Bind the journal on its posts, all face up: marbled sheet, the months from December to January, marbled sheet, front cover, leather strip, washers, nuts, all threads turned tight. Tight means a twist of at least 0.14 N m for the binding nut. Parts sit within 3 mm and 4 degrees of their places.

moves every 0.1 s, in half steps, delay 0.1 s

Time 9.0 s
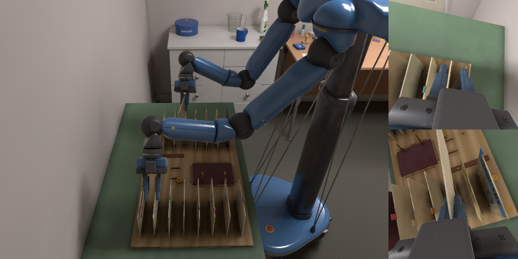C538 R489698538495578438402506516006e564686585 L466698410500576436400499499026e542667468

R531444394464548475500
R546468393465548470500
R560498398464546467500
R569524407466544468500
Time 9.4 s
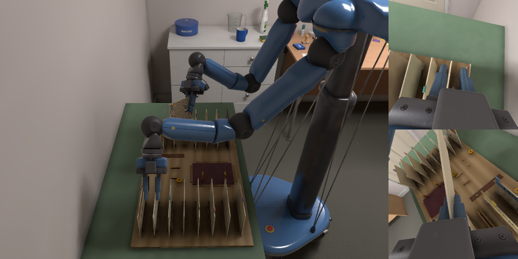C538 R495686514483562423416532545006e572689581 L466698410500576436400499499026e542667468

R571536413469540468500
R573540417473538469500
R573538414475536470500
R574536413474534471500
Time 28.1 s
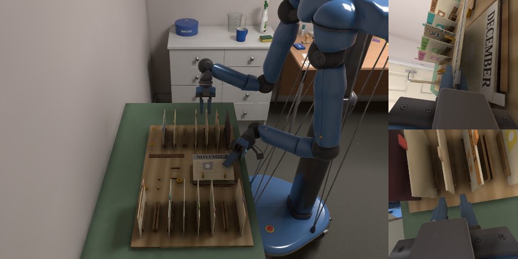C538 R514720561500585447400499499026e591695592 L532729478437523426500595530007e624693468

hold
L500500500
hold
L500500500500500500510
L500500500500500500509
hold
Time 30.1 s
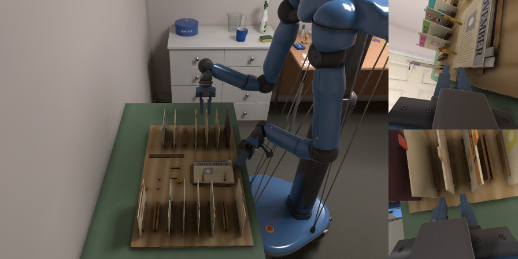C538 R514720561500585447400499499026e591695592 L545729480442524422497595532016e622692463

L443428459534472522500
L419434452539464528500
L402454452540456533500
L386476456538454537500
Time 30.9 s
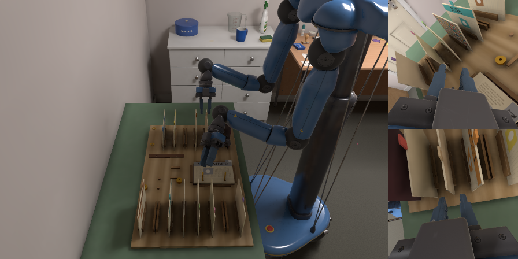C538 R514720561500585447400499499026e591695592 L508714464474548416436556552030e598696487

L374502474529452535500
L374502474529452535500
L377502476530452534500
L386502481528458532500
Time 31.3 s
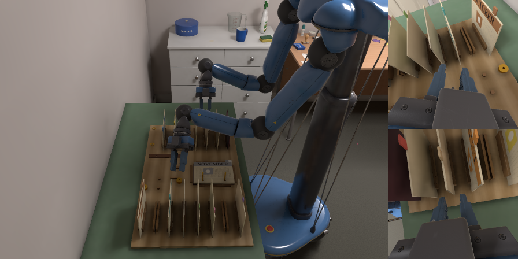C538 R514720561499585447400499499026e591695592 L480714457491561421409526531030e564685491

L398502481526464529500
L415504471523470523500
L434510455518474520500
L465520436511486513500
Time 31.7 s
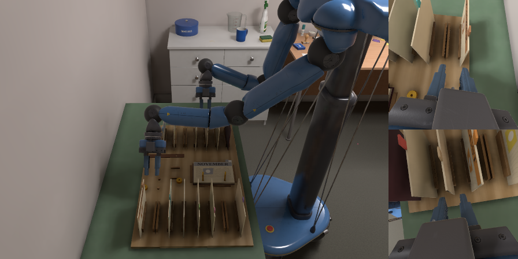C538 R514720561500585447400499499026e591695592 L458715452498573432400502505030e539665488

L490524424505496503491
L502524435
L500514456502502501470
L499508480
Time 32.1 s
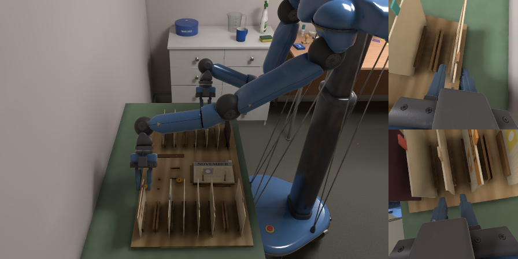C538 R514720561500585447400499499026e591695592 L454719437499576436400498498029e531655480

L501500496499500502500
hold
L500496500
L500480500
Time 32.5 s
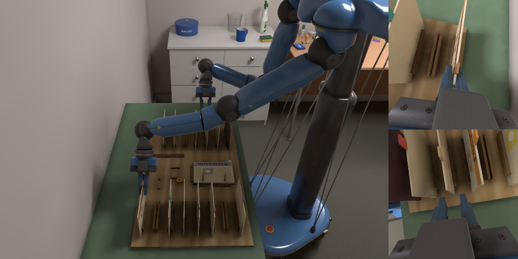C538 R514720561500585447400499499026e591695592 L454720435498576435400497499007e532655478

L500460500
L502438501
L502426501
L502452501
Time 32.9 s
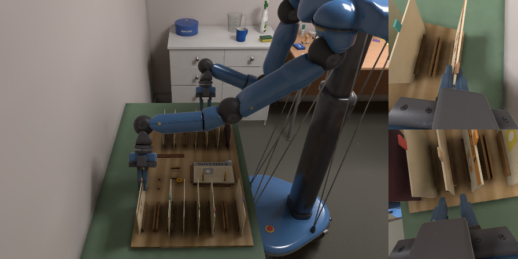C538 R514720561500585447400499499026e591695592 L453712435498577436400497499007e534658478

L500482500
hold
hold
L509484511492508497500
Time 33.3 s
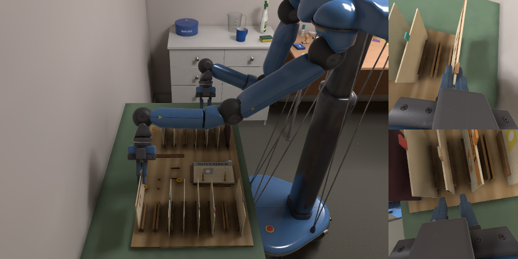C538 R514720561500585447400499499026e591695592 L454706435499576436400497499007e534659479

L520464527483516493500
L538448549470528486500
L553436567459540481500
L569436576453548476500
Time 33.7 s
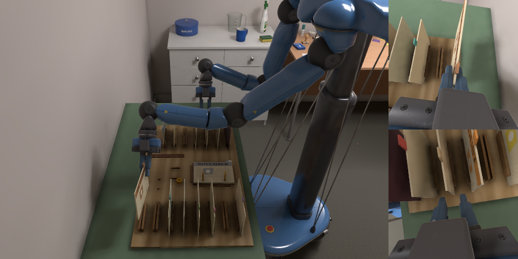C538 R514720561500585447400499499026e591695592 L458699441494568427401503512007e541667484

L580440577448552473500
L595462570449550469500
L605490562453546466500
L612516553457542464500
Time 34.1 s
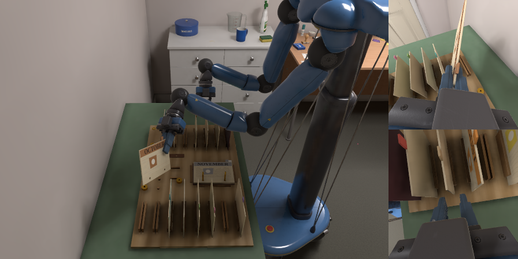C538 R514720561500585447400499499026e591695592 L475687457473542413415532542007e566686493

L615532542461540465500
L617538529464538465500
L619540519466538466500
L619546516467538464500
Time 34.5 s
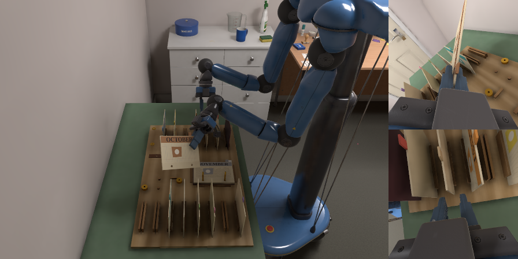C538 R514720561500585447400499499026e591695592 L500692467455526415443565550007e599696487

L617552522466536461500
L600566539469532458500
L579580554470526456500
L552574551475516465500
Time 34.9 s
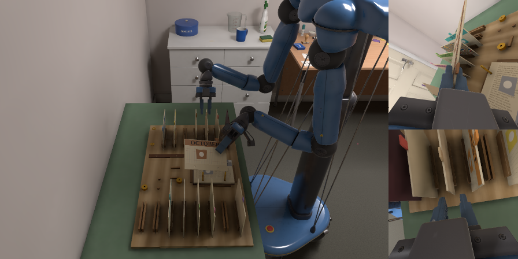C538 R514720561500585447400499499026e591695592 L525704473439522424479588542007e626693471

L526556536485508477500
L511534520492504487500
hold
hold
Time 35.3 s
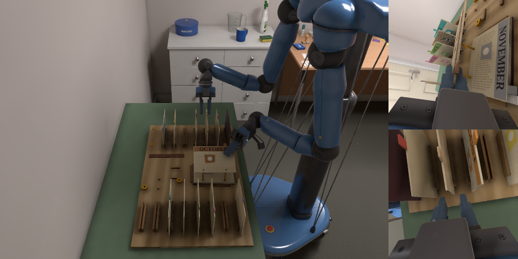C538 R514721561500585447400499499026e591695592 L533716481437523426499595531007e624693466

hold
R501504488 L499504502
R500508476 L496506502
R500514458 L496504502
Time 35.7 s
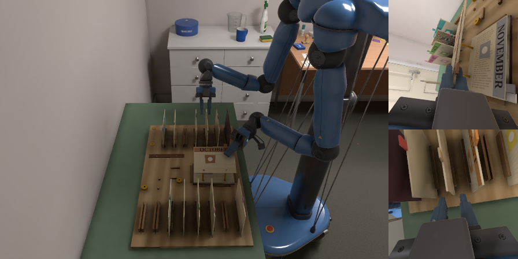C538 R514721560499585447400499499026e591695592 L533716481437523426499595531007e624693466

R500518448500500500491 L498504499
R501514457 L501506498
R501508471500500500474 L500510500
R500504486 L500514500
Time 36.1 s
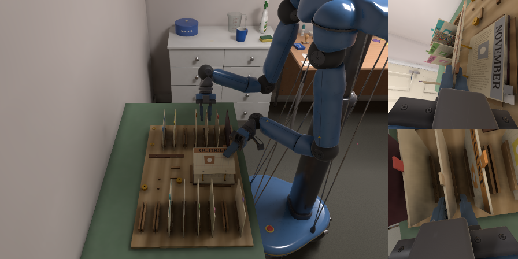C538 R514724551500585447400499499026e591695590 L532718481437523426499595531007e624693467

L500516500
L500522500
L500526500
L500528500
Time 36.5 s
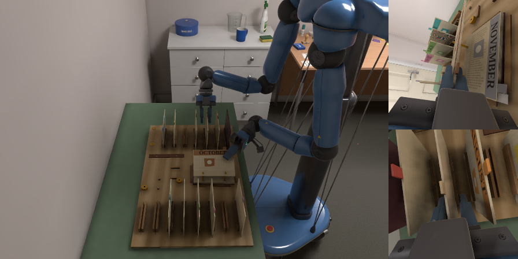C538 R514725549500585447400499499022e591695590 L532722481437523426499595530007e623693467

L500530500
L500528500
L500526500
L500516500
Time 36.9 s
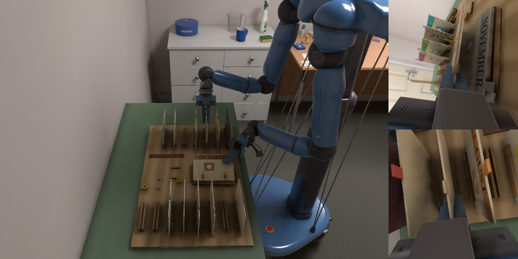C538 R514725549500585447400499499006e591695590 L532728481437523426499595530007e622693468

hold
hold
L501500498501500498510
L501500498500500500509
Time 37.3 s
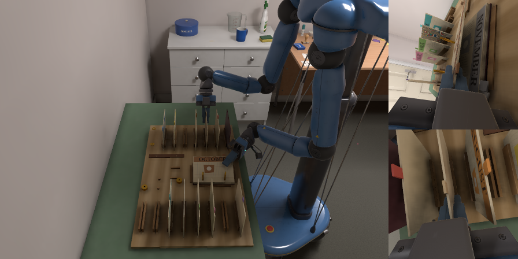C538 R514725549500585447400499499006e591695590 L532730481437523426499595530007e622694469

hold
hold
L500500500
hold
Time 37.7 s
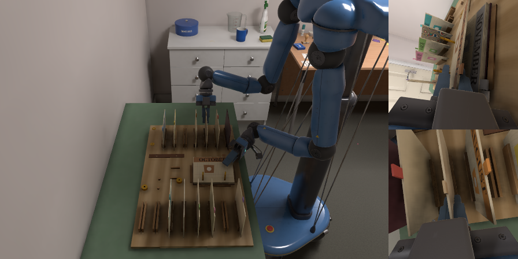C538 R514725549500585447400499499006e591695590 L532730481437523426499595530016e622693469

R501496498 L502500501
R501482496 L513500502500498500500
R500462493 L527498500500496500500
R500436490 L543498498500492500500
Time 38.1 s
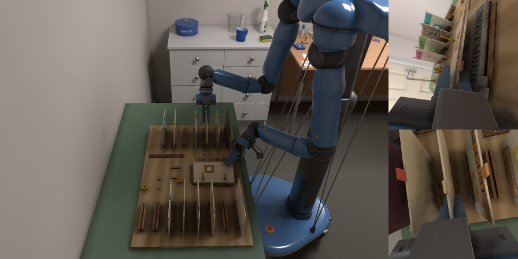C538 R514722548500585447400499499006e591695590 L534730481437523425499595530016e622693468

R501424488 L552500500500492500500
R501450491 L546500501500494500500
L534500500500494500500
L517500500
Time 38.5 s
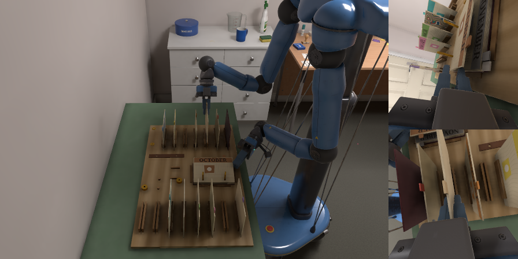C538 R514710546500585447400499499006e586694589 L544730481441523423498595530016e621693464

hold
hold
R500498500
L501496498500498500511
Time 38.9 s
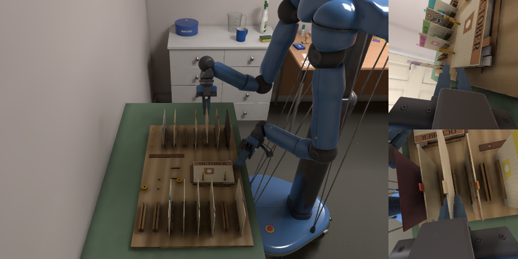C538 R514710546500585447400499499006e586694589 L545730481442523422497595530016e621693463

L497482493503496502500
R500500500 L492464484505492506500
L478440465511482515500
L461422445518470527500
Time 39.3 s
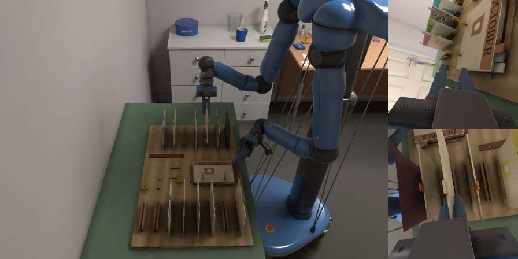C538 R514710546500585447400499499006e586694589 L544725479445524420492594533027e622692463

L443420432521462532500
L431426424523460536500
L424434421527460539500
R500498497498502499500 L417442419527460539500
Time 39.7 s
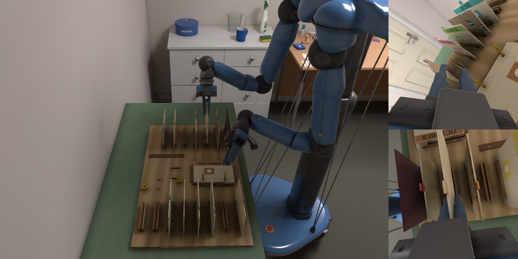C538 R514710546500585447400499499006e586694589 L531708463464527411459581542027e623694474

R497492480493510495500 L417448417527462539500
R497484456487520494500 L418454415527462539500
R496482419476536488500 L420464409526462536500
R497482387466550483500 L422474403526462536500
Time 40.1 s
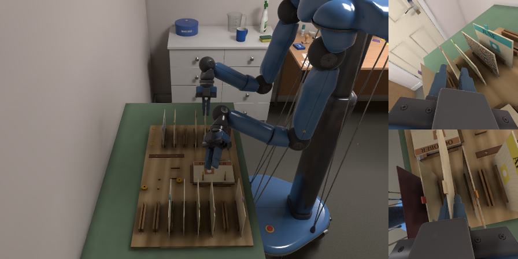C538 R514708539496581442401503510006e586694588 L513697444482538409427556538027e603696485

R502478374461556475500 L424488400527464534500
R510476372460556469500 L424502397527466534500
R523478374459558464500 L424508397527466534500
R535482378460558459500 L425508398528466532500
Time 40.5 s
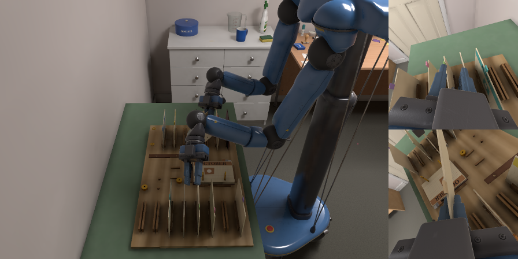C538 R515704512483564425416530545006e592695586 L496696421495553415407528523027e578691481

R546486383460554459500 L427506402527468531500
R554492389460550459500 L433504408525470530500
R555502395460546459500 L451502434518478523500
R552514407459544461500 L469502461512488514500
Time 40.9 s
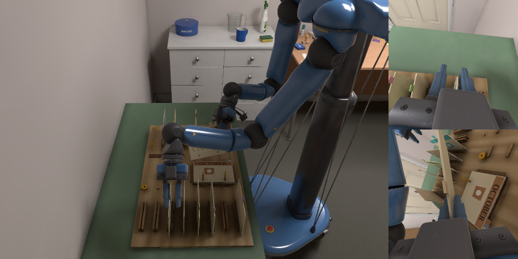C538 R525702486469549419454567558006e599696586 L482697400501567426400504503027e557679469

R540530440458540465500 L483500483507494507500
R526550477459536471500 L493498495
R517560500461534475500
R512554511470526484500
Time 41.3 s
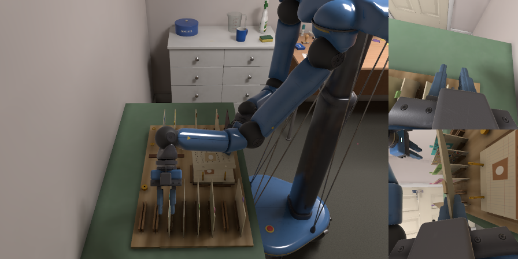C538 R532710475454533417490590542006e603696589 L479697397501571429400500498027e552674464

R506540512480516491500
R503522507
hold
hold
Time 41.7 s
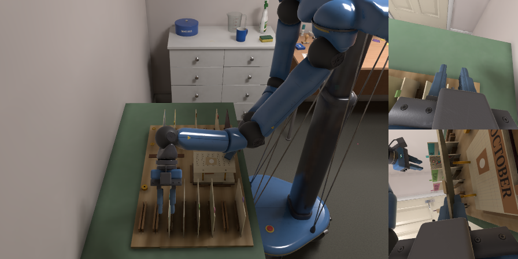C538 R534717477448526419499595531006e606696593 L479697397501571429400500499027e552674464

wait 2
R500500500
R500502500
R497504500
R497508500
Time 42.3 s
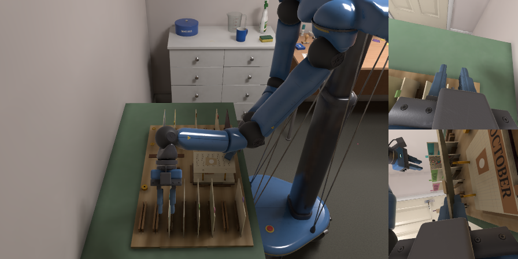C538 R534718477448526419499595531006e606696593 L479697397501571429400500499027e552674464

R500512500
R502514501
R502516501
R500522500
